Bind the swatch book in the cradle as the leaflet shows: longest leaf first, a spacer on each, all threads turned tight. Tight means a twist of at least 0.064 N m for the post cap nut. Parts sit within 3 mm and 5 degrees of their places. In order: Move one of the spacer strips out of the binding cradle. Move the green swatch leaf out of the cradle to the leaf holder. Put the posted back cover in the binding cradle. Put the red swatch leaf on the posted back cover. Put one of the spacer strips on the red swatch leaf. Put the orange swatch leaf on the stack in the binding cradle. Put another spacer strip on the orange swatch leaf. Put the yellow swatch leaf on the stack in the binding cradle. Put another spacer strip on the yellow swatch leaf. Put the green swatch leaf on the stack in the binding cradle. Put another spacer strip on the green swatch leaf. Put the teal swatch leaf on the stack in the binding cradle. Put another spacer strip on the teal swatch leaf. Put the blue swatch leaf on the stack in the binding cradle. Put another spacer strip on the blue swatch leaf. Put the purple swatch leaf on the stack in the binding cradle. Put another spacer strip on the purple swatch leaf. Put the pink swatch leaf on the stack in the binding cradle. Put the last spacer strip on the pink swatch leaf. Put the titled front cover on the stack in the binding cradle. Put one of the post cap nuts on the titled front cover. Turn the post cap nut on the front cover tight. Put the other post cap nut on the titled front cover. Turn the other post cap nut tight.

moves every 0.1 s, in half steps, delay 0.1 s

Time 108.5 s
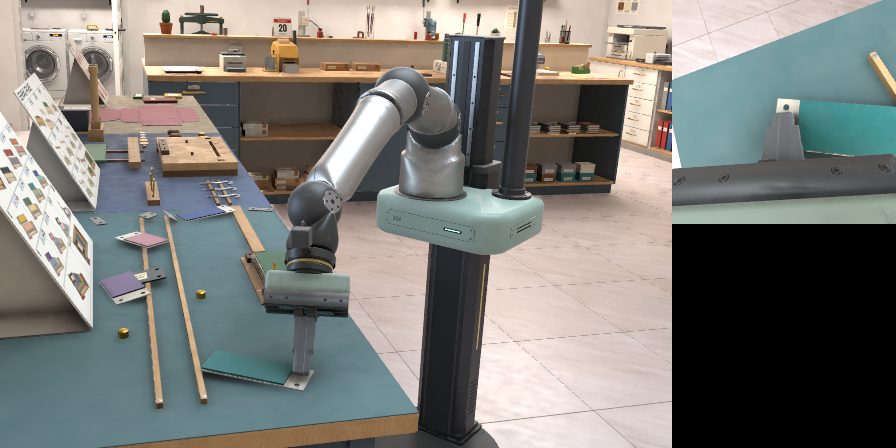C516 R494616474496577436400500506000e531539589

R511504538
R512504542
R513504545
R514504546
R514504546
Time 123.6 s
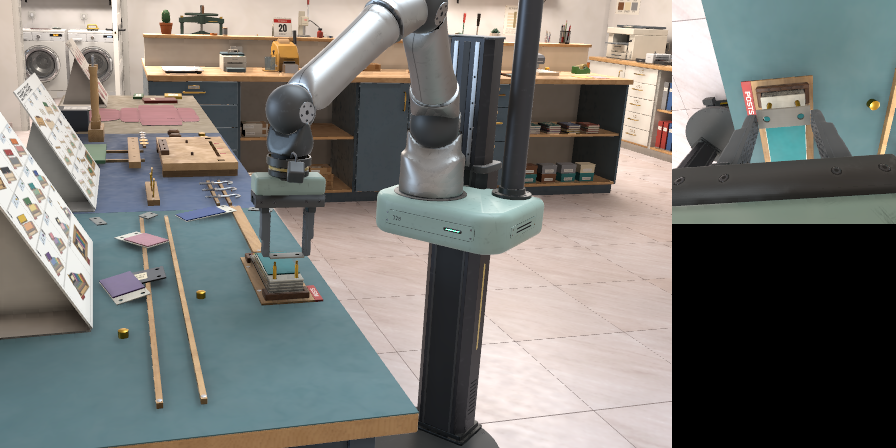C516 R484600546499600499403498474055e539501607

R500518500
R500526500
R500530500
R500530500
R500528500
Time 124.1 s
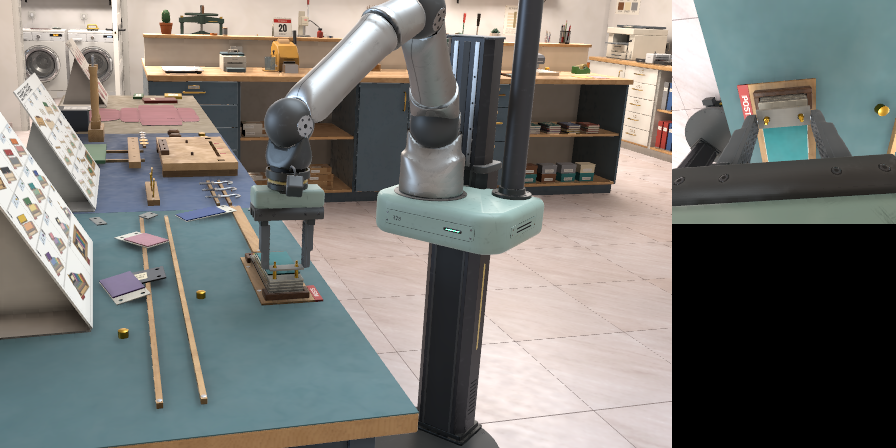C516 R484606546499600500403499474055e538504605

R500516500
R500504500500500500510
hold
hold
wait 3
R496484507500496500500
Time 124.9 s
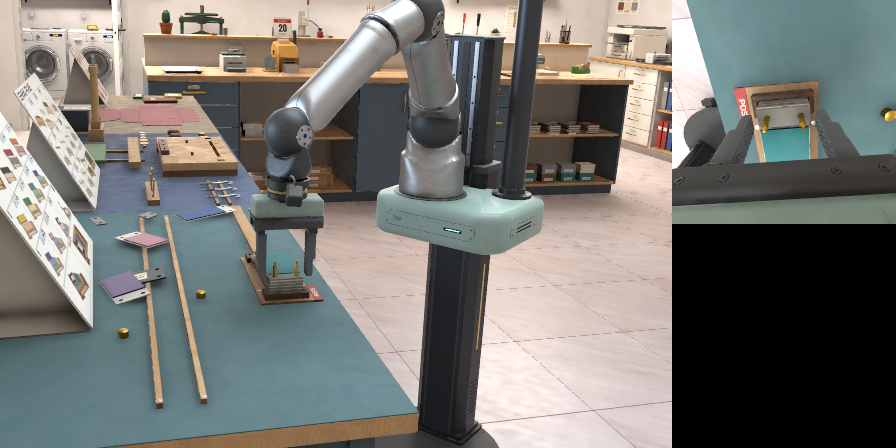C516 R484609546499600500403499474065e537505604

R491472521500490500500
R475476556501474499500
R460490589501458499500
R452498609501450499500
R452502614503448497500
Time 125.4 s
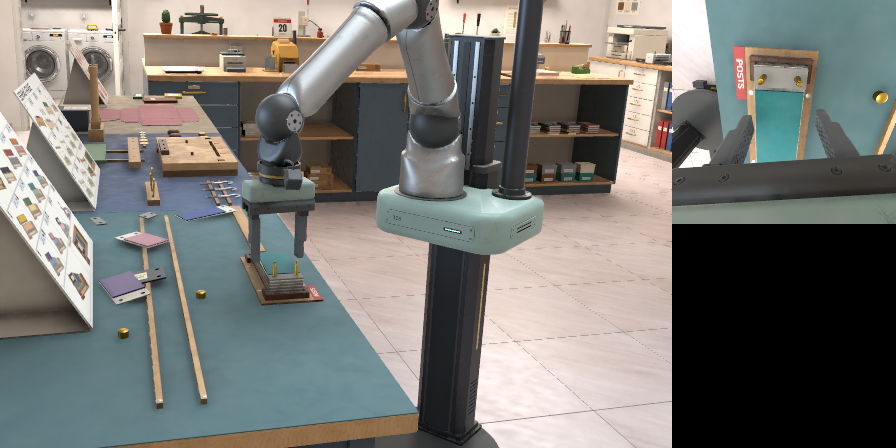C516 R479605557500600500410500456065e534498611

R451506613501448496500
R449508615500446497500
R451506616501446499500
R451506616503446497500
R449506615501446496500
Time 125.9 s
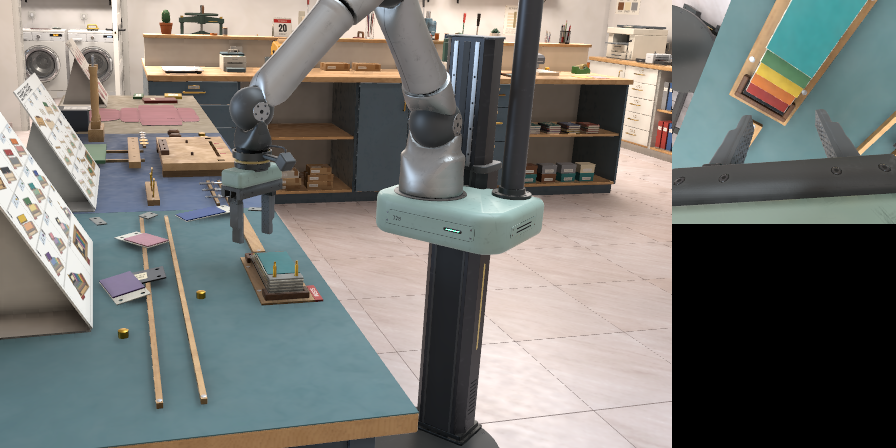C516 R466606589501600501443501418065e523490628

R449506615500446497500
R451506613500446497500
R451506613501446496500
R449506615501446496500
R452506614498446496500
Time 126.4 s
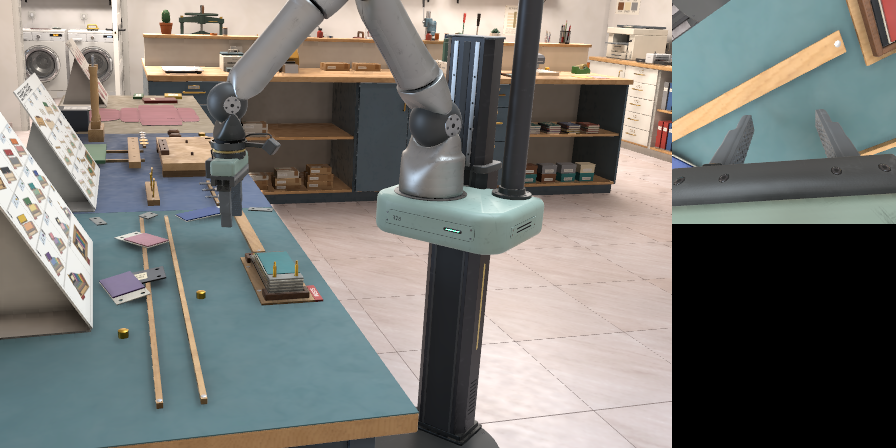C516 R452608621503600503491503400065e512488644

R452508614498446496500
R451508613498446496500
R452506609498448496500
R455504603500452497500
R465504577499464499500
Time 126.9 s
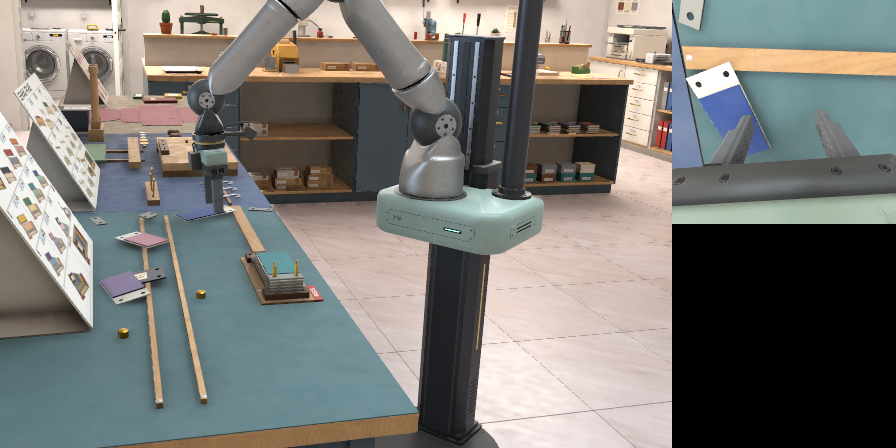C516 R439610652506600503541501409065e501490660

R477504550499476499500
R489502526500488500500
hold
hold
hold
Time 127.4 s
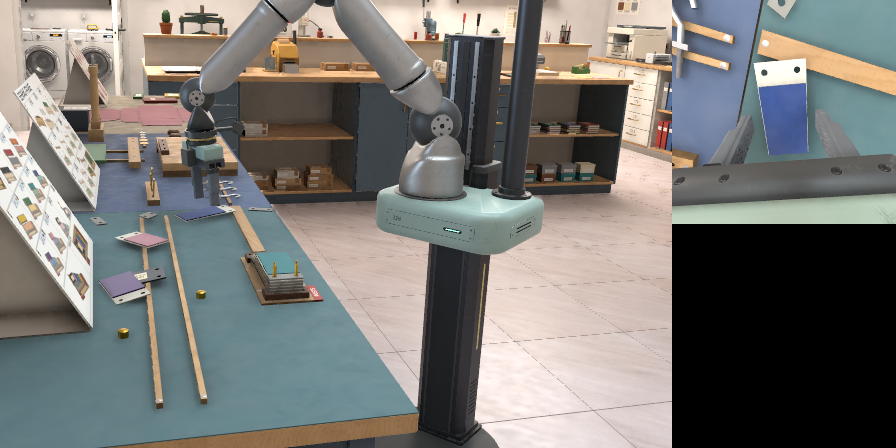C516 R433610665506600504559499419065e497492667

hold
R499514499501500501500
R497528497
R497534497
R500528500
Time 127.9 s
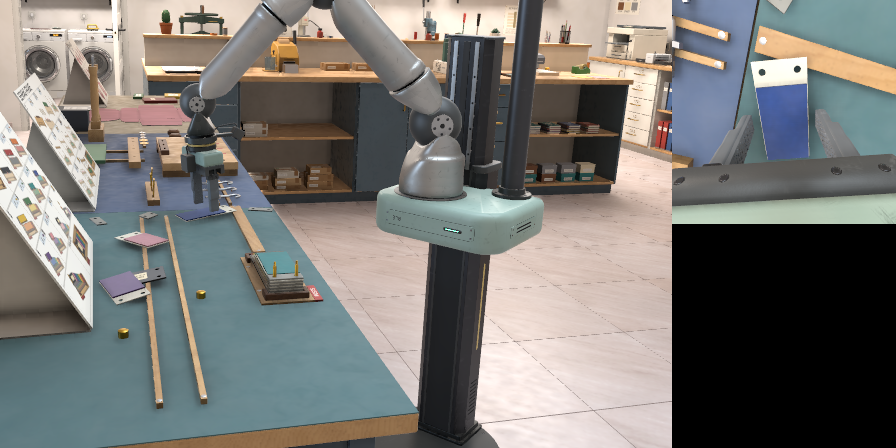C516 R433614664506600505559500419065e495493667

R503516500
hold
R500500500
R497500500499500501486
hold
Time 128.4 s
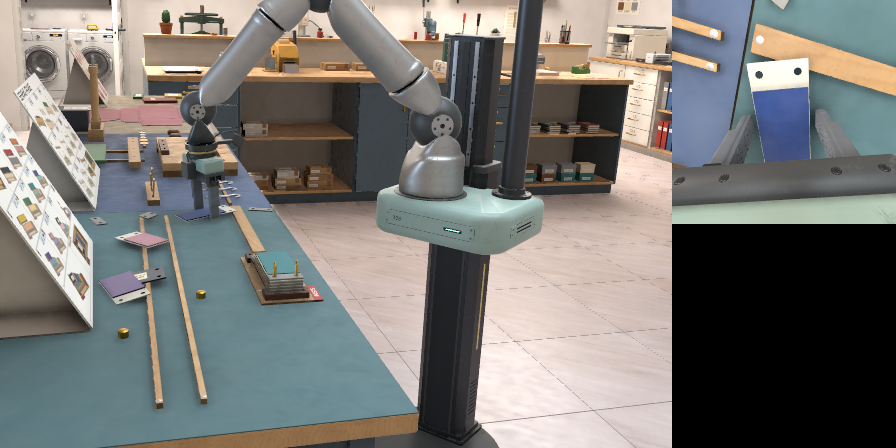C516 R433617664505600504559500419063e494495666

R500500500500500500500
hold
R500500500500500500495
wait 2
R503480494500502500500
R508462483500508500500
R524458451501526501500
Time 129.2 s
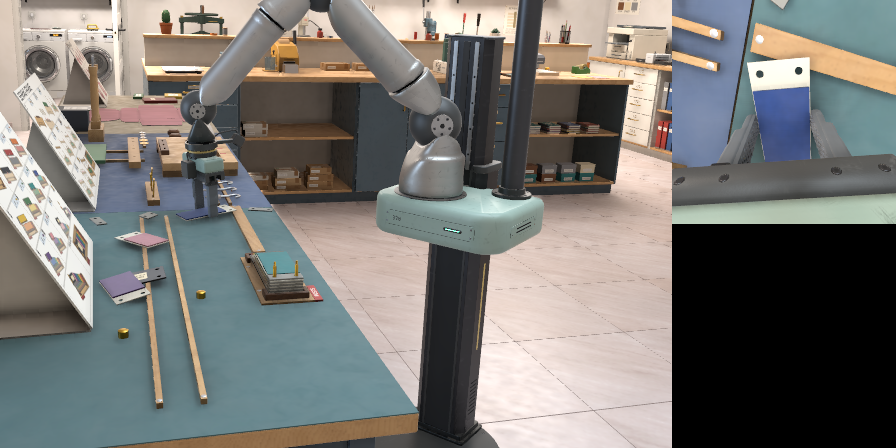C516 R433616664505600504558500419055e495494666

R539468415503544503500
R548478391503554503500
R552486384500560503500
R555490384500562503500
R554490385500560503500
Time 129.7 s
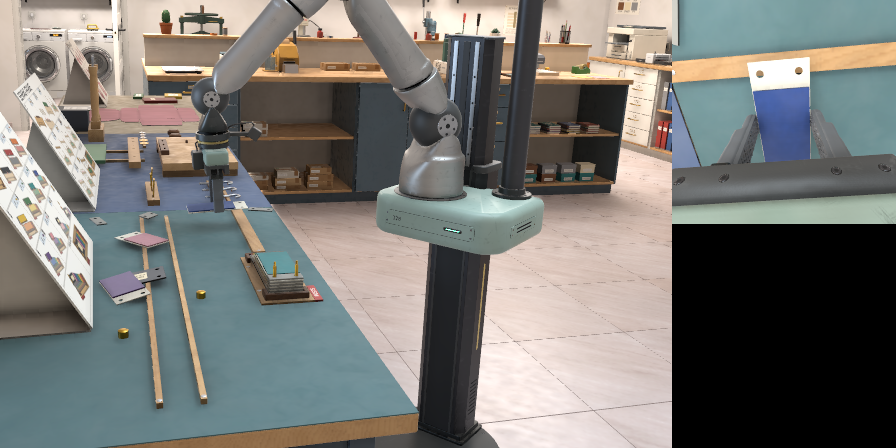C516 R443608641504600503520502402055e506488654

R552490384500560503500
R552490384500562503500
R553490383500560503500
R553490383500560503500
R553490383500562503500
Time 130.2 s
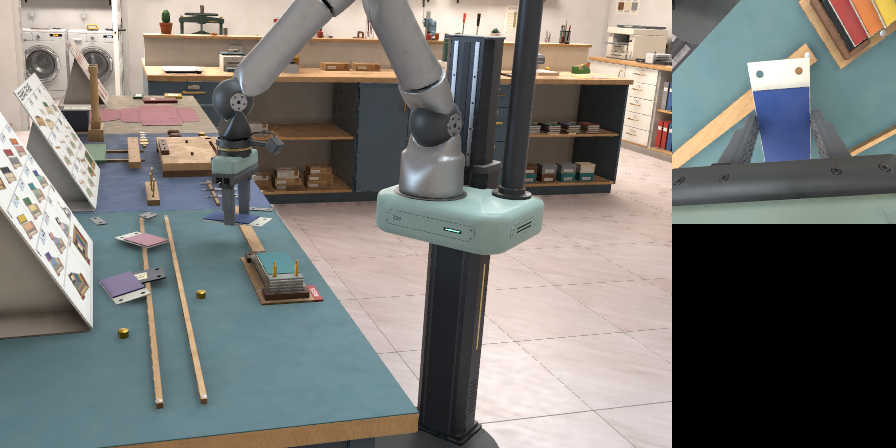C516 R458605609503600502463503407055e518487637

R552490384500562503500
R552490384499560501500
R552490384499560501500
R552492387499560501500
R548492394499556501500
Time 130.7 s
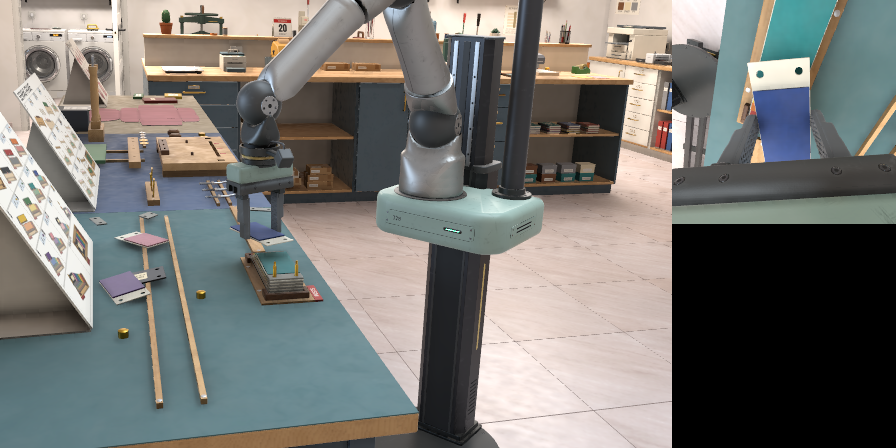C516 R473602576502600501418502443055e530492621

R536494418499542501500
R524496448500526500500
R512498476500514500500
hold
hold
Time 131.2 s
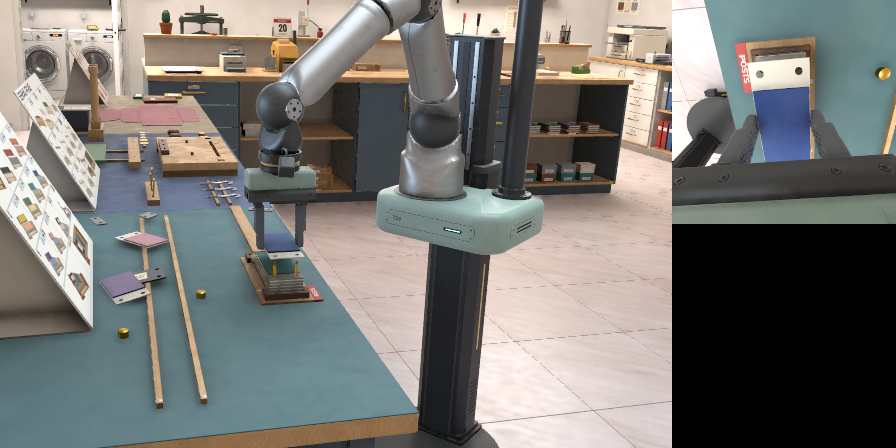C516 R481601557501600500403501474055e537497612

hold
R500508500
R500518500
R500524500
R500524500
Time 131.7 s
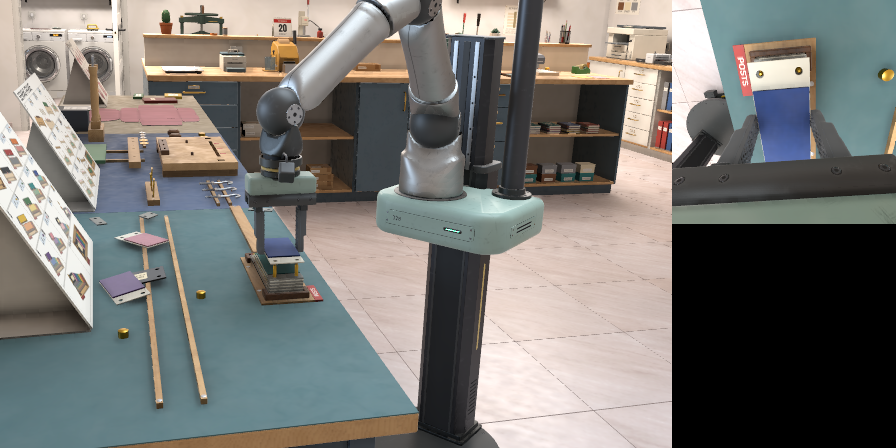C516 R481604557501600500403501474055e536498611

R500526500
R499524501
R499514501
R500504500500500500510
hold
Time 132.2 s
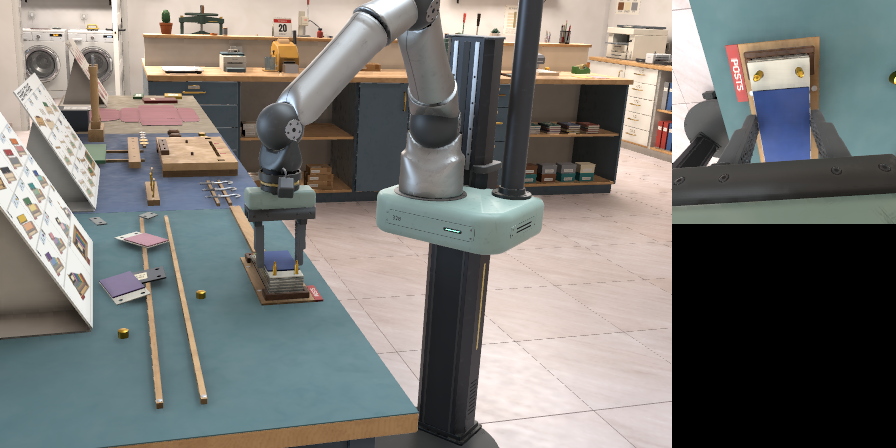C516 R481609557501600500403501474058e535500609

hold
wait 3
R493482510499498501500
R482468522499492501500
R458476553499482504500
R432494584500472506500
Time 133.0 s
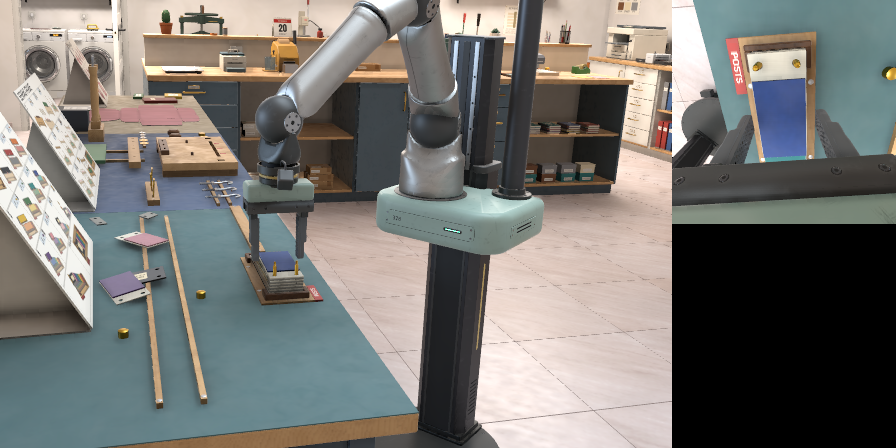C516 R479605559500600499404500472065e535498611

R421502601499468507500
R418504604499466507500
R419506603500466508500e449484551
R418508604502466510500
R418506604503466508500
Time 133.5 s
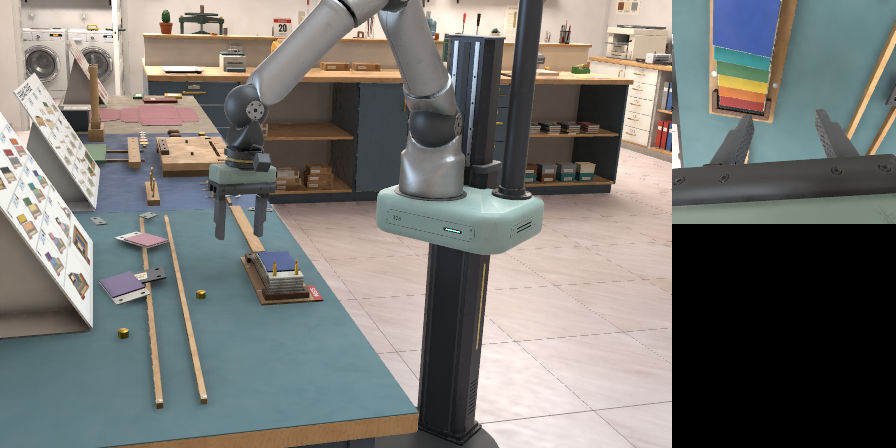C516 R459605586494600498417494445065e524492624

R418506604502466507500
R416508603502466507500
R418508604503466508500
R418508604505466510500
R418506604502466510500
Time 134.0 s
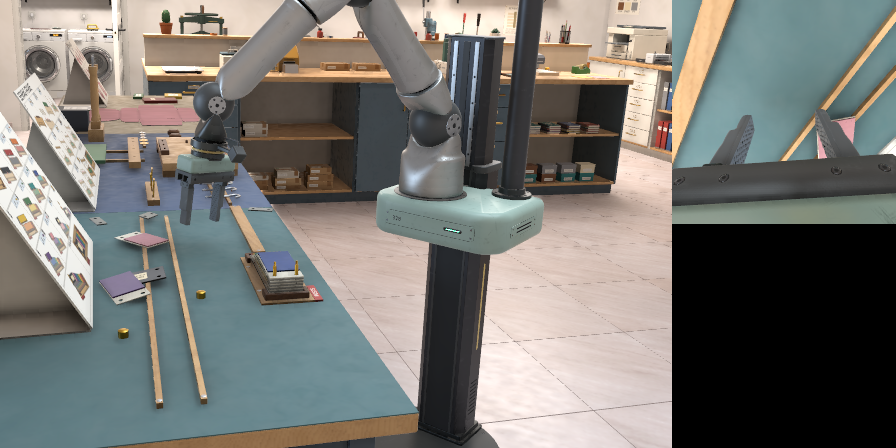C516 R436607615487599497440489421065e510491638

R419506603503466508500
R418506604505468510500
R419508600505468510500
R425506597505470510500
R443504575504476507500
